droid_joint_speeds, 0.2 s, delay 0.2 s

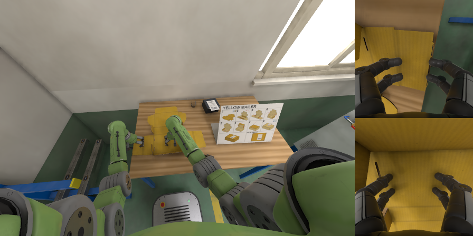R joints -21 0 40 50 35 -109 -34, 495 -32 17, 1 1 -100, -1 100 1, 87, tips 19 -51 146, 18 52 146, -18 50 147, -18 -52 146. L joints 12 0 34 59 50 -116 -62, 500 238 15, 0 -20 -98, -1 98 -20, 49, tips 18 36 133, 18 -30 130, -18 -30 131, -18 35 132. Torso joints 807. Base. Head -7 53. Camera 102 -5 826, 60 -8 -80, -12 -99 0

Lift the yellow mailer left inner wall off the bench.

[0.00, 0.00, 0.00, 0.00, 0.00, 0.00, 0.00, 0.34, 0.000, 0.000, 0.000, 0.000, 0.000, 0.000, 0.000, 0.000, 0.000, 0.000, 0.005, 0.002, -0.06, -0.10, 0.20, 0.06, 0.13, -0.22, 0.22, 0.75, 0.005, -0.010, -0.004, 0.000, 0.000, 0.000, 0.000, 0.000, 0.000, 0.000, -0.007, -0.003, 0.000, 0.000, 0.000, 0.00, 0.00, 0.00]
